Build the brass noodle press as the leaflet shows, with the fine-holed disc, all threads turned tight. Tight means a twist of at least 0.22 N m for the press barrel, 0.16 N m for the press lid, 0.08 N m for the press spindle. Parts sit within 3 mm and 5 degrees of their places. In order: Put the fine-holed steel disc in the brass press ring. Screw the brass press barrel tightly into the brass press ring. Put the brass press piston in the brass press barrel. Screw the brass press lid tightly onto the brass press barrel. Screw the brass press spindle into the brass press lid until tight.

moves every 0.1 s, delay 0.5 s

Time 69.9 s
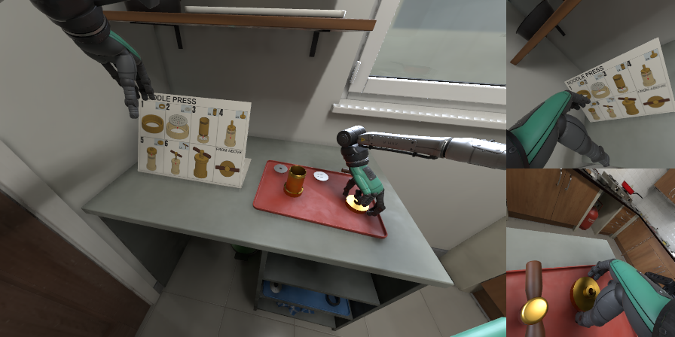C539 R594606338500600500554500416072t515503624i524589625m506592626r490541566l479539559e606530286 L442531343501600500521500402096t515512623i521394624m504394625r487393622l472396602e399527263

Rt500508500i500496500m500497499r500500499
Rt501526498i499488500m500491498r500500497l500500498
Rt503540492i499481498m500484496
Rt503542490i498479497m500481495r500500497l501500497
Rt503542490i498477497m500480495r500500497
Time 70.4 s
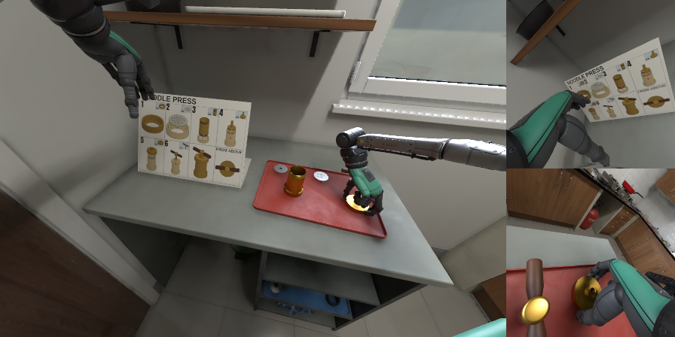C539 R594607338500600500554500416064t515506624i524585625m506586626r490541566l479539559e606531286 L442531343501600500521500402096t515512623i521394624m504394625r487393622l472396602e399527263

Rm500479495r500500497l501501498
Rr500500497l501501498
R500498500r500500497l500500498
R500491500500498500500t504541490l500500498
R498482500500492500500r500501497l500500498e502489497
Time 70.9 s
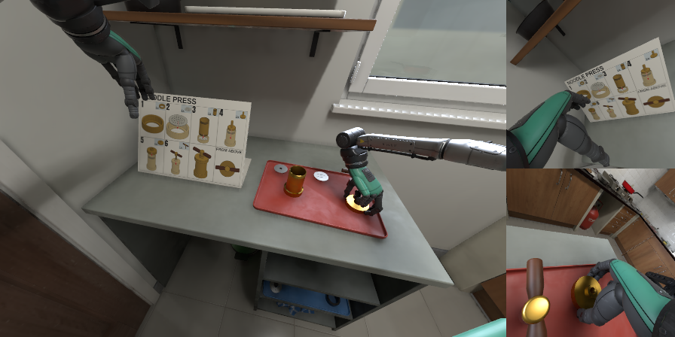C539 R594607338500600500554500416060t515509624i524584625m506584625r490541563l478539557e606531286 L442531343501600500521500402096t515512623i521394624m504394625r487393622l472396602e399527263

R493473501500476500500
R487468503501460500500l500501498
R482469505501450499500
R478473506501447499500r499501499
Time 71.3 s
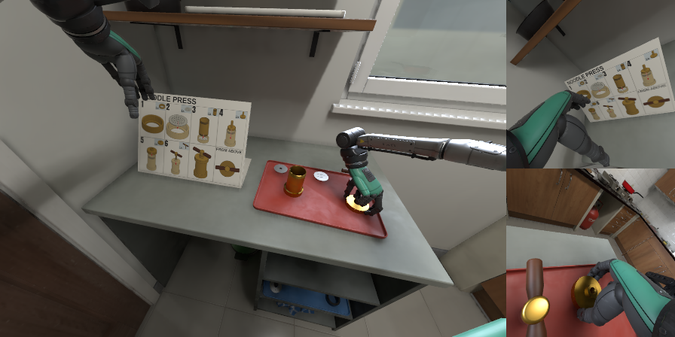C539 R594607338500600500554500416060t515509625i524584625m506584625r490541560l479540554e606531286 L442531343501600500521500402096t515512623i521394624m504394625r487393622l472396602e399527263

R474478507500446499500
R472481508500446499500e509492487
R471484509500446499500
R470486509501446500500
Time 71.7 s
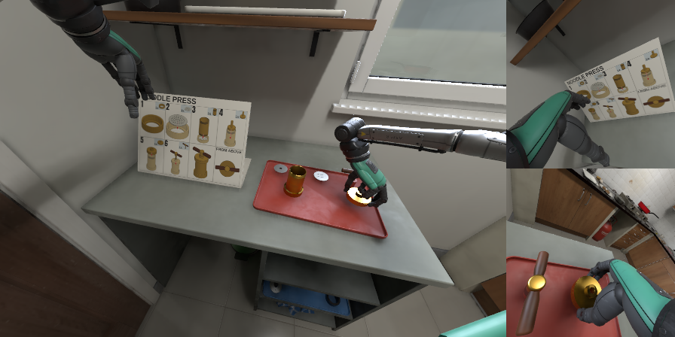C539 R591597339499600500579501438060t515509625i524584625m506584625r490541557l479541552e608526283 L442531343501600500521500402096t515512623i521394624m504394625r487393622l472396602e399527263

R469488509501446500500
R469488509500446500500
R469489509500445500500
R469491510500445500500
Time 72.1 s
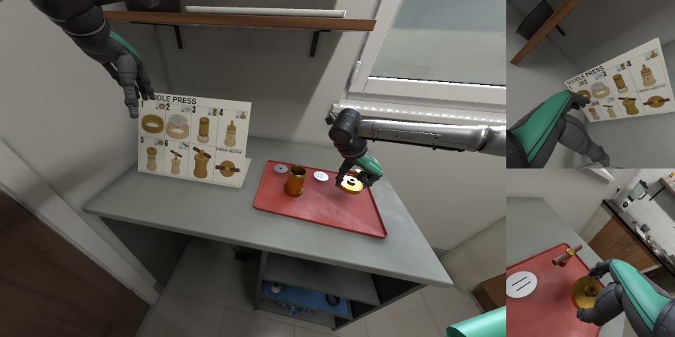C539 R581588342500600500599500512060t515509625i524584625m506584625r490542556l478541551e612522278 L442531343501600500521500402096t515512623i521394624m504394625r487393622l472396602e399527263

R469492510501446501500
R468493510500447501500
R468494510500450501500
R469496510501457501500
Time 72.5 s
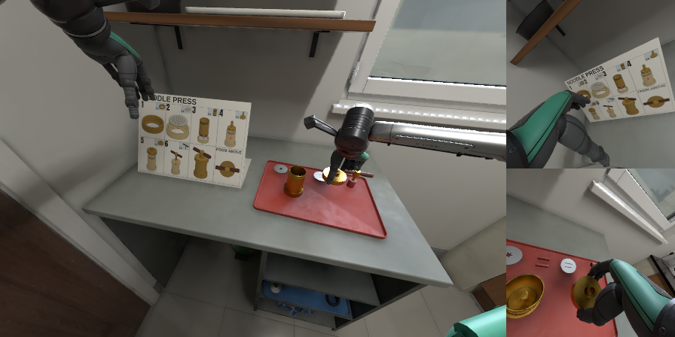C539 R567583346500600500561500579060t515509625i524584625m506584625r490542556l478541551e617524271 L442531343501600500521500402096t515512623i521394624m504394625r487393622l472396602e399527263

R476500508501473502500
R486504505500489502500
R494504502
hold
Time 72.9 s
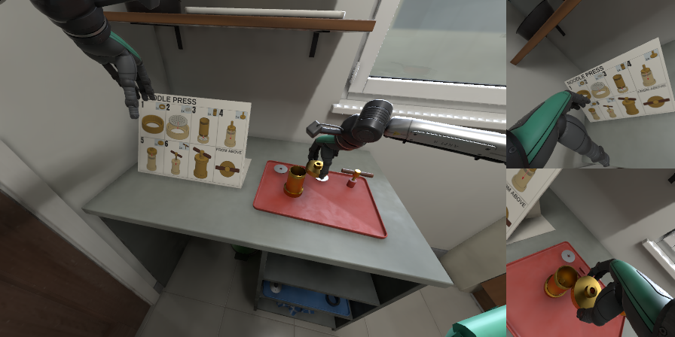C539 R554580350501600499486501599060t515509625i524584625m506584625r490542556l478541551e620526268 L442531343501600500521500402096t515512623i521394624m504394625r487393622l472396602e399527263

hold
R500499500500500500500
hold
hold
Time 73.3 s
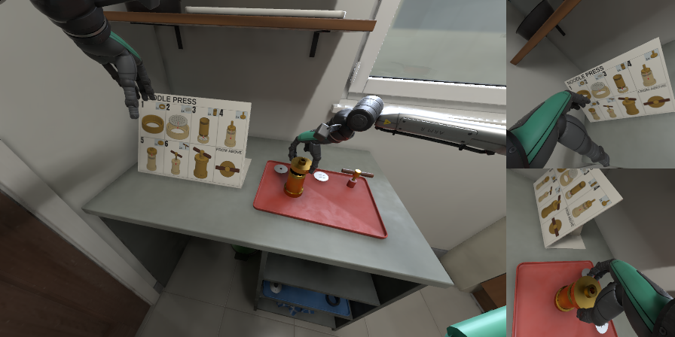C539 R544580354501600501446500584060t515509625i524584625m506584625r490542556l478541551e617525273 L442531343501600500521500402096t515512623i521394624m504394625r487393622l472396602e399527263

hold
R500500500
R499502500
R499504500
R499505501
R499505501
R499504500
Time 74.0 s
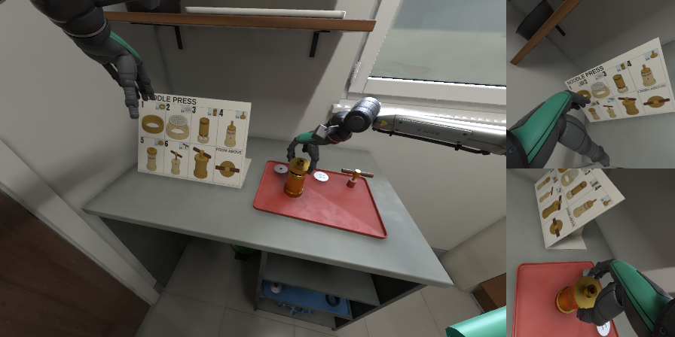C539 R544581354500600500446500584060t515509625i524584625m506584625r490542556l478541551e616525273 L442531343501600500521500402096t515512623i521394624m504394625r487393622l472396602e399527263

R500504499e499498501
R500504499e500498500
R500504500e500500501
R500505500e500502501
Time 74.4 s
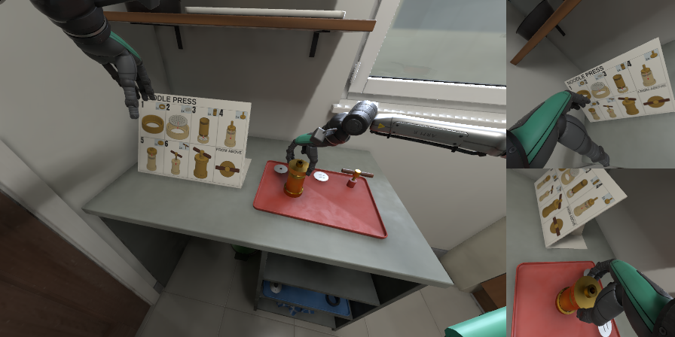C539 R543583354500600500446500584060t515509625i524584625m506584625r490542556l478541551e616526274 L442531343501600500521500402096t515512623i521394624m504394625r487393622l472396602e399527263

R500505501e501501501
R500500500 L500500500
Rm500481496r500501499
hold
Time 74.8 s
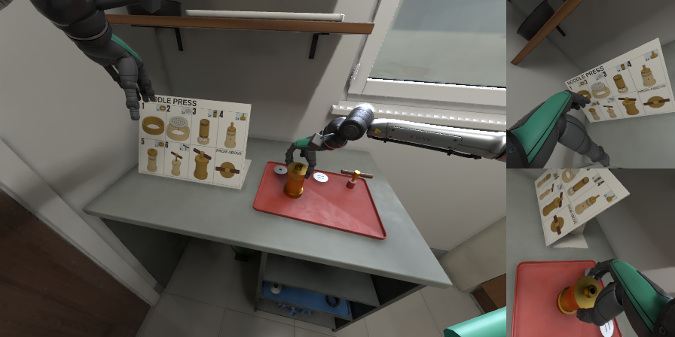C539 R543586355500600500446500584060t515509625i524584626m506584625r490542556l478541551e616526275 L442532344501600500521500402096t515512623i521394624m504394625r487393622l472396602e399528263

hold
hold
hold
R500500500500501501500
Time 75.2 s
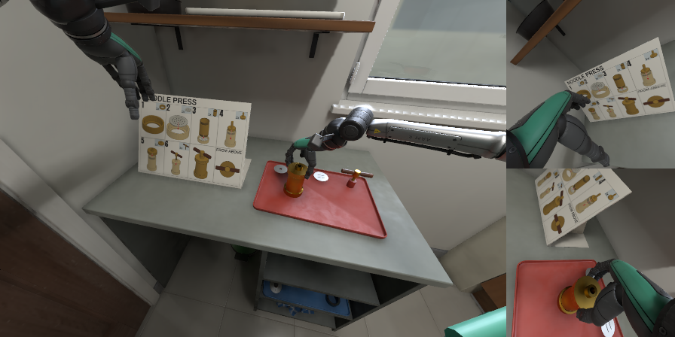C539 R543586354500600500446500584060t515509625i524584626m506583625r490542556l478541551e616526275 L442531343501600500521500402096t515512623i521394624m504394625r487393622l472396602e399527263

R500503500500508501500
R500505500500518500500
R500505500499533500500
R500504500499546500500
R500504500500553500500
R500505500500554500500
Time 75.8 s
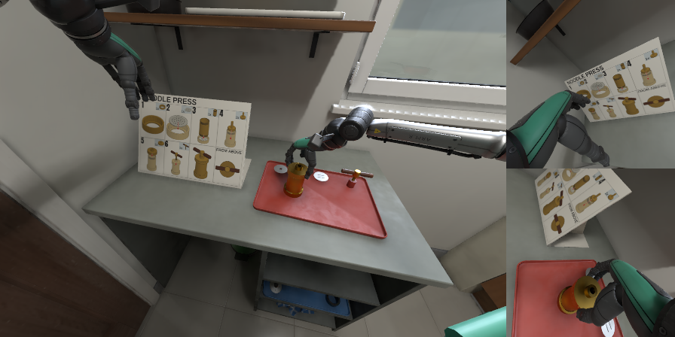C539 R543586354500600500446500584060t515509625i524584626m506584625r490543556l478541551e616526275 L442531343501600500521500402096t515512623i521394624m504394625r487393622l472396602e399528263

R500504500500554500500 L500500501
R500504500499555499500
R500504500498555499500
R500504500499554500500
